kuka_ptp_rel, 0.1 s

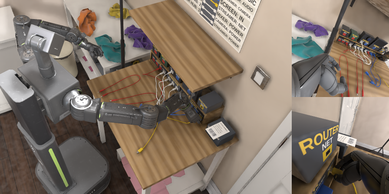R joints 81 52 -105 62 49 -66 145, 619 -529 41, 48 -7 -87, -26 -96 -7, 11, tips 13 26 104, 20 49 105, 5 50 105, -8 34 50, -18 33 45. L joints 94 74 -103 128 96 -31 79, 430 122 193, -22 -86 -47, -91 1 41, 10, tips 15 -23 91, 15 -55 91, 6 -37 63, -8 -34 55, -18 -33 50. Torso joints 668. Base. Camera -288 -924 1395, 46 41 -78, 71 -71 4

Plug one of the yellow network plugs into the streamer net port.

R: PTP_REL {A1 -0.10, A2 -0.10, A3 -0.02, A4 0.34, A5 -0.68, A6 -0.26, A7 1.36}
R: GRIP(0.0)
R: SET_thumb({thumb_x 2.0, thumb_y 11.0, thumb_z -8.0})
R: SET_index({index_x -1.0, index_y -6.0, index_z -3.0})
R: SET_middle({middle_x 0.0, middle_y -5.0, middle_z -4.0})
